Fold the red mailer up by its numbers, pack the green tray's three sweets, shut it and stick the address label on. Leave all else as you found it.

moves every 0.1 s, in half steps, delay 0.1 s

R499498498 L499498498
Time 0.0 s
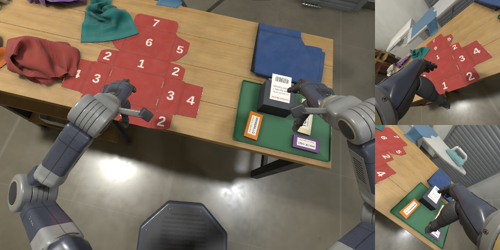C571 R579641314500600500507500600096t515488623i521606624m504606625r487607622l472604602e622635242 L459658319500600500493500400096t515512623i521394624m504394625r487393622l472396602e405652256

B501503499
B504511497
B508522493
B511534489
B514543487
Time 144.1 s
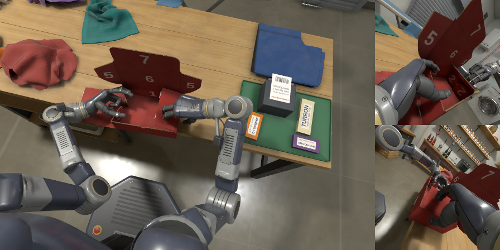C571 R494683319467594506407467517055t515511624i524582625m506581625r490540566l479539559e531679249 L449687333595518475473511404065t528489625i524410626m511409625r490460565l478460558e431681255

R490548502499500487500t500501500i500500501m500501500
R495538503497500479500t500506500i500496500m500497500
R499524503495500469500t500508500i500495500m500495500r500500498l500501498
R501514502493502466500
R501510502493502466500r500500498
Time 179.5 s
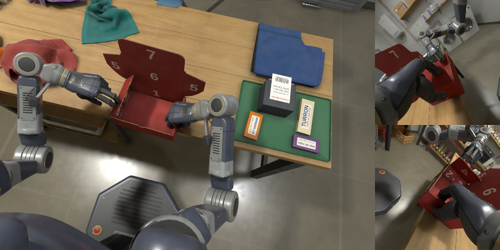C571 R496694317490599502401490512003t518539623i524558624m506556623r490544555l478542551e532679249 L439678330536593492409537521055t515489624i524421625m506417625r490460566l479461559e382684284

L531542495502500508500
L518548496502500510500i499495500
L509546500503500512500t500497500i500501500m500503500
L504536500505500520500t500493500i500504500
L503524501507500530500t501486499i500508500m500506500r500500498l500500498
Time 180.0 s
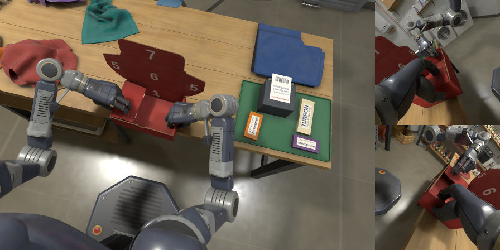C571 R496694317490599502401490512003t518539623i524558624m506556623r490544555l478542551e532679249 L443689329527596493407528522054t515487624i523417625m506419625r490460566l479461559e383686282

L499514503509498533500t500495500i500503500m500502500r500500497
L498510501509498533500l500500498
L498506501508500532500t500502500
L498504501507500530500r500499499
L498506501508500527500
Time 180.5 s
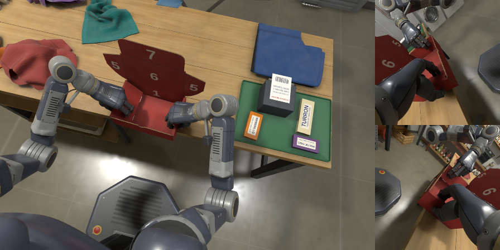C571 R496694317490599502401490512003t518539623i524558624m506556623r490544555l478542551e532679249 L442692330498600501403498522045t515481624i523421625m506421625r490460563l478461557e384683288

L501508502507500525500
L501508502505500524500
L499508503504500522500
L498508501504500514500
hold
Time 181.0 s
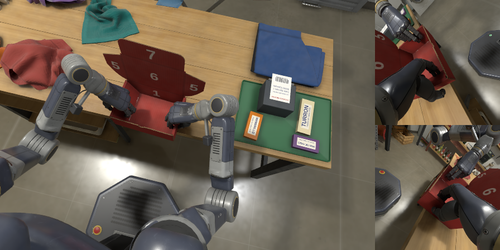C571 R496694317490599502401489512003t518539623i524558624m506556623r490544555l478542551e532679249 L441693330476597506406475522045t515481624i523421625m506421625r491459562l478461557e386680293

Lr499500501
hold
hold
hold
hold
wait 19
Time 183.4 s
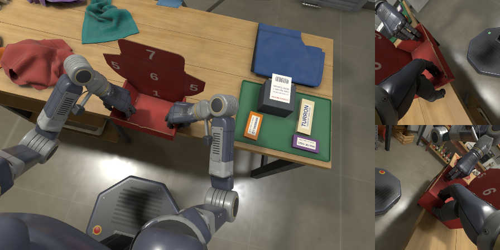C571 R496694317490599502401489512003t518539623i524558624m506556623r490544555l478542551e532679249 L441693330476597506406475522045t515481624i523421625m506421625r490459563l478461557e385680293

hold
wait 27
L498500501497500493500
L495498503494500483500
L492498502494500478500t500495500i500505500m500505500
L492498502495500476500
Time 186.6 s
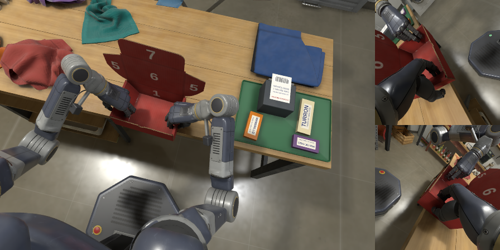C571 R496694317490599502401489512003t518539623i524558624m506556623r490544555l478542551e532679249 L441693330484599504404483522045t515481624i523421625m506420625r490459563l478461557e384682290

L494498501495500476500m500506500
L494500501494500478500t500496499i500505499m500506499
L493498503494500478500i500505499m500506499
L493498503495500480500t500497499i500505499
L495500503497500488500i500504500
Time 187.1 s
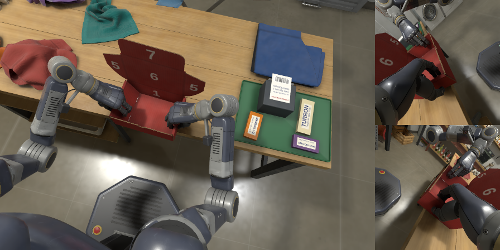C571 R496694317490599502401489512003t518539623i524558624m506556623r490544555l478542551e532679249 L440693330506600499403506523033t516474623i524426625m507425625r490459563l478461557e383685284

Lt500499500i500504500m500504499
Lt500499500m500504499
Lm500504499
Lt500498500i500504499m500504499
hold
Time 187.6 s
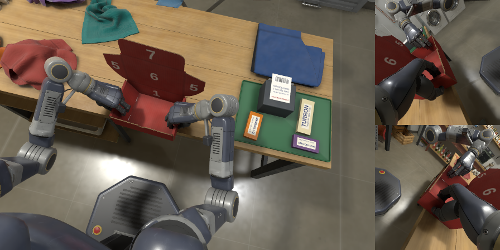C571 R496694317490599502401489512003t518539623i524558624m506556623r490544555l478542551e532679249 L440693330509600498403509523030t516472623i524428625m507427625r490459563l478461557e383685284

Lm500504500
Li499504500m499504500
Lt500499500m499504499
Lm500504499
Lt500498500i500504499m500505499
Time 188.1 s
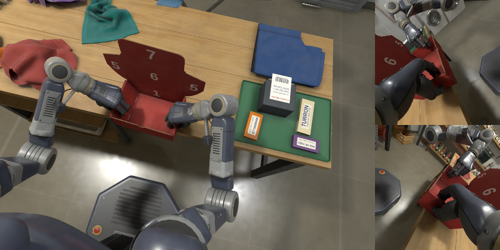C571 R496694317490599502401489512003t518539623i524558624m506556623r490544555l478542551e532679249 L440693330509600498403509523026t516470623i523430625m506429625r490459563l478461557e383685284

hold
Li500504499
Lt500498500i500504500m500505499
Lt500497500i499505500m500505499r500500499
Lt500499500i499503500m500504499r501500500
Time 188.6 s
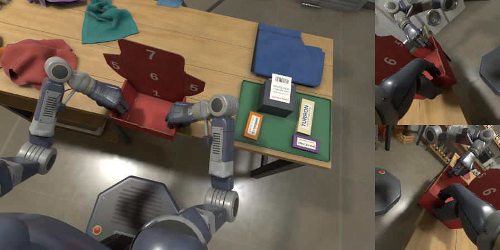C571 R496694317490599502401489512003t518539623i524558624m506556623r490544555l478542551e532679249 L440693330509600498403509523022t516468623i524432625m506431625r490459563l478461557e383685284

Lt499505501i500499500m500499500r500500501l501500501
Lt499511501i500495500m500495500r500500502l500500502
Lt499512501i500494500m500495500r500500502l500500502
Li500495500m500496500r500500502
Li500497500l501500501
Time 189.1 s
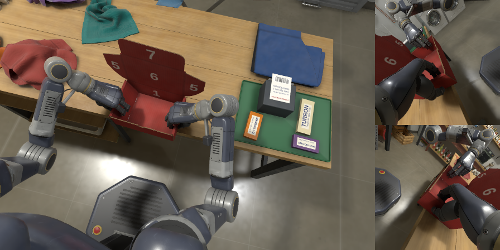C571 R496694317490599502401489512003t518539623i524558624m506556623r490544555l478542551e532679249 L440692330509600498403509522039t515479624i523426626m506425625r490459565l478461559e383685284

Lm500499500
hold
L501502502502500508500
L504502505505502520500
L505504506508504527500m500501500
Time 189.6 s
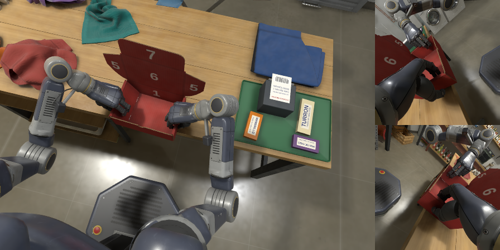C571 R496694317490599502401490512003t518539623i524558624m506556623r490544555l478542551e532679249 L440693331505600499403505523042t515481624i524424626m507424625r490459566l479461559e383684286

L506504508508506532500i500501500m499502500
L504504509508506532500e502478539
L503504507507504530500i501502500e503478536
L503504505506502522500i500502499m500502500
Li500502499m500502500r500501501
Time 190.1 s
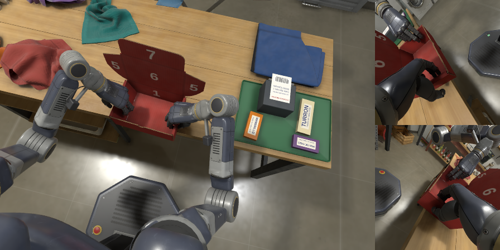C571 R496694317490599502401489512003t518539623i524558624m506556623r490544555l478542551e532679249 L440693333477597506407477527041t515481624i524424626m506425625r490459566l479461559e385678295

Lm500502500
L498502501500500500500t500499500i499500500
Lt500495500i500499501m500501500
Lm501500500
Lt500495500
Lt500496500
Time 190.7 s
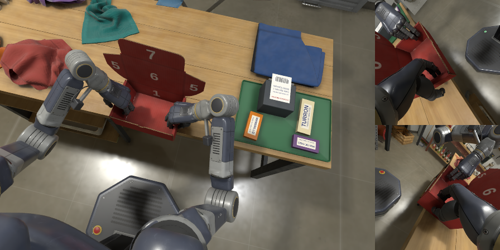C571 R496694317490599502401489512003t518539623i524558624m506556623r490544555l478542551e532679249 L440693333475597507407474527037t515477624i524424626m507425625r490460566l479461559e385678296

Lt500496500m499500500
Lt500496500
Lt500496500
Lt500496500
Lt500497500
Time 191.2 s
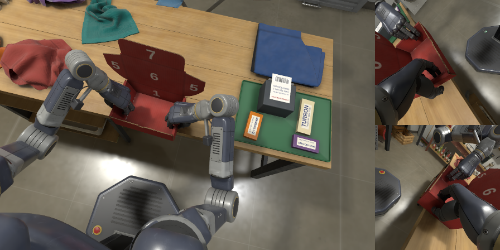C571 R496694317490599502401489512003t518539623i524558624m506556623r490544555l478542551e532679249 L440693333475597507407474527032t515471624i524424626m506424625r490460566l479461559e385678296

Lt500497500
Lt500496500
hold
Lt500496500
Lt500497500
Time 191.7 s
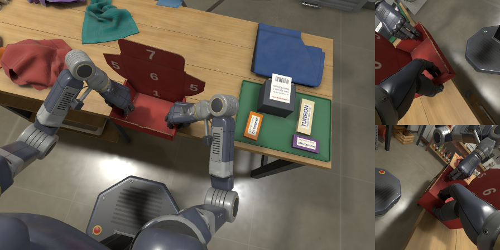C571 R496694317490599502401489512003t518539623i524558624m506556623r490544555l478542551e532679249 L440693333475597507407474527026t515465624i524424626m506424625r490460566l479461559e385678296

Lt500496500
Lt500500499i500502500
Lt500494497i499505499m500504499r500500499l500500499
Lt500493497i499506499m500505499r500499498l500500498
L498502501497500495500r500500497
L496500502495500485500t501492498m500504499r500500498l500500498
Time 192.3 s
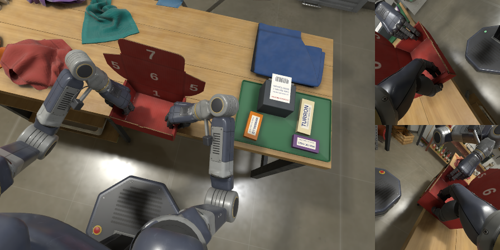C571 R496694317490599502401489512003t518539623i524558624m506556623r490544555l478542551e532679249 L440693333475597507407474527022t515463624i524426625m506426625r490459565l479461558e385678295

L494498501494500478500t501491497i500504499r500500498
L494498501494500477500t501491497i500505499m500504499
L495498503492500477500t501491497m500505499l500500499
L495498503493500479500t501490497i499505499r500500499
L494498501494500478500t501489496i499506499m500505498
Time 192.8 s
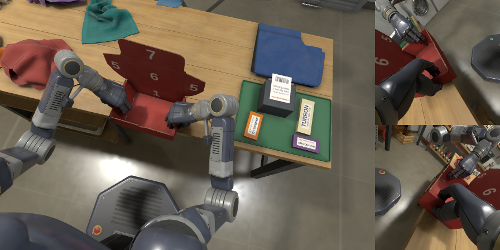C571 R496694317490599502401489512003t518539623i524558624m506556623r490544555l478542551e532679249 L440693333496600501404496528017t515460623i524428625m506428625r490459562l478461556e383681290

L494498501494500477500t501489496m500506498r500500499l501499499
L495500503494500483500t501488495i500507499m500506498
L496500502t502487495m500506498r500499499
Lt502486495i499508499m499507498l500500499
Lt502486494i499509498m499508498r500500499
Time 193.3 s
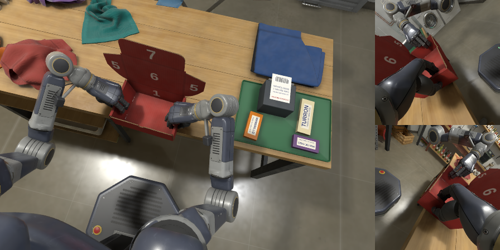C571 R496694317490599502401489512003t518539623i524558624m506556623r490544555l478542551e532679249 L439693333508600498404509528015t515459623i524428625m506428624r490458561l479460555e382683288

Lt502485494i499510498m500509498r500500499
Lt502484493m500510497l500500499
Lt502482493i499511498r500500499
hold
Lt502481492i499512497m499511496r500500499
Lt501491497i499506499m500505499
Lt500501500i500500499m501500500r500500501
Lt500502500i500498500m500498500r500500501
Lt500502500i500498500m500498500
hold
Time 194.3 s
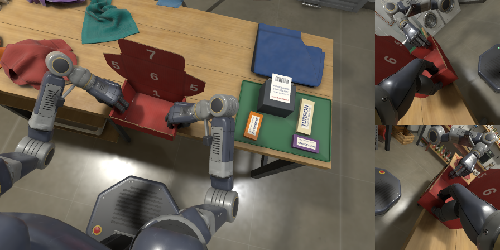C571 R496694317490599502401489512003t518539623i524558624m506556623r490544555l478542551e532679249 L439693333508600498404509528020t515460623i524426625m506426625r490459560l478460554e382683288

hold
L502502499502500508500
L505502497505500520500
L510504498508500527500
L510504498509500529500m500502499
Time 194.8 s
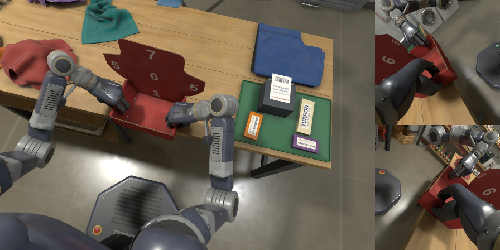C571 R496694317490599502401489512003t518539623i524558624m506556623r490544555l478542551e532679249 L439693333499600500404499528021t515461624i524425625m506425625r490459560l478460554e383681291

L510504498510498531500t500500499
L510504498510500531500t500499499i500502500
L508504498506500522500
Lt501496499
L500502500501500502500
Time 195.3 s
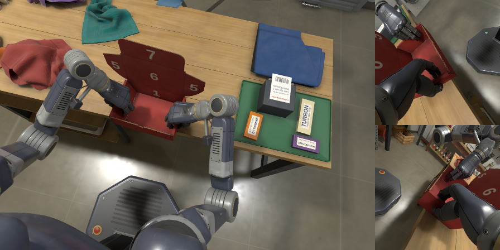C571 R496694317490599502401489512003t518539623i524558624m506556623r490544555l478542551e532679249 L441693333475597506407474527023t515465624i524426625m506426624r490459560l478460554e385678296

Lt500499499m500498501r500501503l500501502
Lt501489496i499508499m500505500r500501505l501501505
Lt503476489i498515496m499513496r500500501l501500502
Lt504466483i498519495m499518494r500500497l500499498
Lm499516494r500500497l500500498
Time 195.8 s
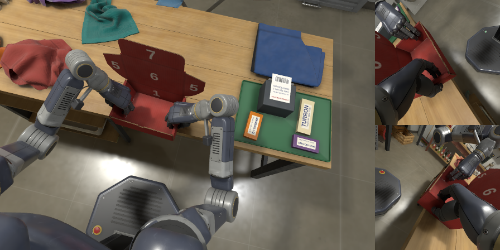C571 R496694317490599502401490512003t518539623i524558624m506556623r490544555l478542551e532679249 L441693333475597507407474527019t515463623i523430625m506428624r490459563l479460557e385678296

L500500500497500495500r500500497l500500498
L500500500496500486500r500500497l500499498
L500498500495500480500m500510496r499499497
L500498500494500477500i499510497m500507498l500499498
L498498501491500476500r500499498l500499498
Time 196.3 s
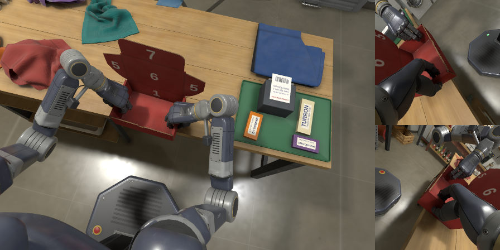C571 R496694317490599502401490512003t518539623i524558624m506556623r490544555l478542551e532679249 L440693333485599504405485527008t515459622i523436624m506436622r490458558l478459553e384680292

L498498501491500476500r500499498
L498498501494500477500t504467482i499513496m500510496
L496498500492498477500
L498498501493498481500
hold
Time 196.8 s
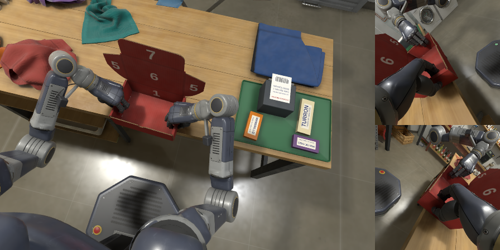C571 R496694317490599502401490512003t518539623i524558624m506556623r490544555l478542551e532679249 L439693333506600499404506528007t515459622i524437624m506437623r490456556l478458551e382683288

hold
R498526496
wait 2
L498500501494498492500
L496498502492498484500
L496500500493498481500
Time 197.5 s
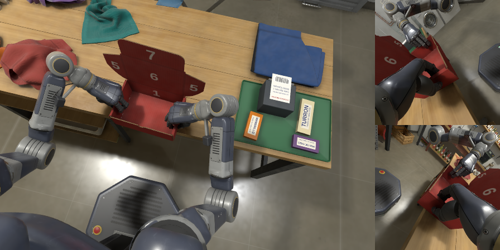C571 R496694317490599502401489512003t518539623i524558624m506556623r490544555l478542551e532679249 L439693334511599497405512528007t515459623i524437624m506437623r490456557l478458551e382683287

L494500501492498482500
L495500503491498480500
L495500503492498482500m499510495
L496500502492498488500
L498500501496498495500
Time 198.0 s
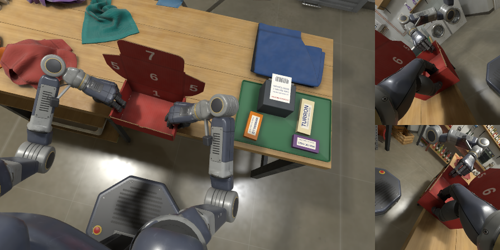C571 R496694317490599502401489512003t518539623i524558624m506556623r490544555l478542551e532679249 L439693334527596493408528527007t515458623i524437625m506436624r490456558l478458551e382685284

hold
hold
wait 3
L498498501t501483493i499506498m500506498r500500499
L500496500496500502500t501500500i500501500m500501500r500500499
L502496499499498512500t500501500i500499500m500499500r500501500
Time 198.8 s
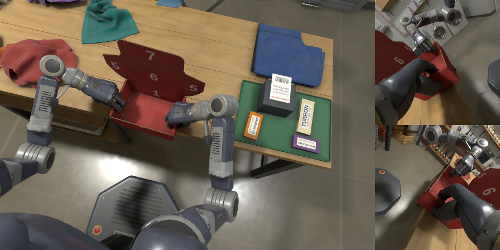C571 R496694317490599502401489512003t518539623i524558624m506556623r490544555l478542551e532679249 L439692334527596493408528527008t515459623i524436625m506436624r490455558l478458551e382684284

L505498497505498524500t500502500i500497500m500497500r500501500
L507500497507500530500m500498499r500500501
L510502498508500532500r500499500
L510502498508500532500i500502500m500501500
L510502498510500531500t500500499i500504500m500504500
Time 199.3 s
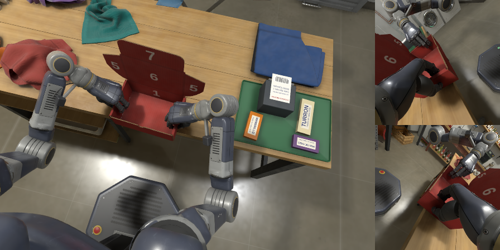C571 R496694317490599502401489512003t518539623i524558624m506556623r490544555l478542551e531679249 L440693333501600499404501527014t515462623i524434625m506433624r490455558l478458551e383682290

L509504496510500531500i500504500m500505500
L509504496507500530500
L506502499505500520500
Lt501497499
hold
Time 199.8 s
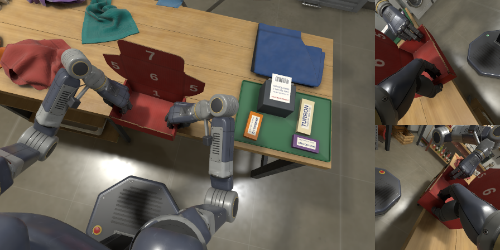C571 R496694317490599502401489512003t518539623i524558624m506556623r490544555l478542551e531679249 L440693333480598504406480527012t515464623i524437625m506438624r490455558l478458551e385679295

Lt500504501i499503500m500497501r500504509l501503509
L502500499t500505502
Lt500503501i500499500
Lt501487496i499505498m500506498r500501501l500499500
Lt503472488i498512495m500514495r500500497l501500497
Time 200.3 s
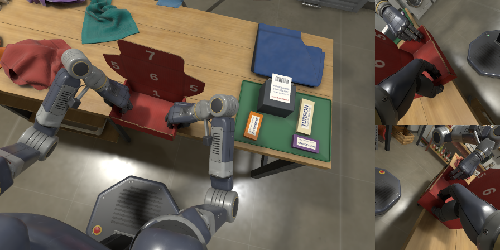C571 R496694317490599502401489512003t518539623i524558624m506556623r490544555l478542551e531679249 L441693333480598504406480527010t515465623i523440624m506439623r490459565l479461559e385679295

Lt505465482i497517493m499517492l501500497
Lm499513494r500500497l501500497
Lr500499497
Ll500500498
Lt504469484m500511495r500499497l500500498
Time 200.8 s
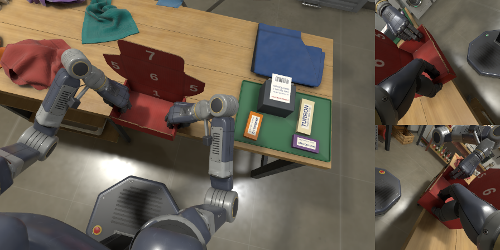C571 R496694317490599502401489512003t518539623i524558624m506556623r490544555l478542551e531679249 L440693333480598504406480527004t515462622i522443623m505442622r490458560l479461555e385679294

Ll500499498
Lr500499497l500499498
hold
hold
Lr500499499l500499499
L500500500499500494500
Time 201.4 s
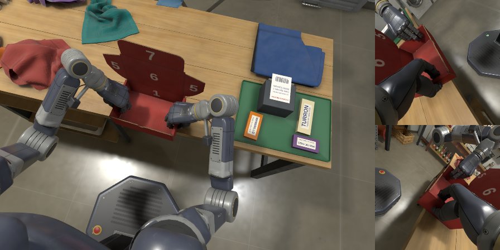C571 R496694317490599502401489512003t518539623i524558624m506556623r490544555l478542551e531679249 L440693333481598504406480527004t515461622i522443623m506442623r490458557l478460552e385679294

L500498500497500488500
L500498500495500485500
L498498501495500485500
L500498500495500485500e489504490
L500498500495500485500
